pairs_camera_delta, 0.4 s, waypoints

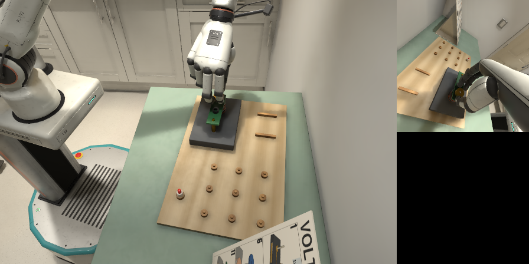R 61 -117 819, 5 64 76, -37 72 -58, 28, tips 21 43 176, 34 92 177, 8 93 178, -14 57 90, -30 56 81. Camera 670, -5 -64 -77

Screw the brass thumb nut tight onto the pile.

position x=-2 y=+1 z=+3 rotation rx=-2.5 ry=-28.1 rz=-33.2 grip=-4 thumb thumb_x=+0 thumb_y=+3 thumb_z=+1 index index_x=+0 index_y=-3 index_z=+1 middle middle_x=+0 middle_y=-4 middle_z=+0 ring ring_x=-1 ring_y=+0 ring_z=+4 little little_x=+0 little_y=+0 little_z=+4
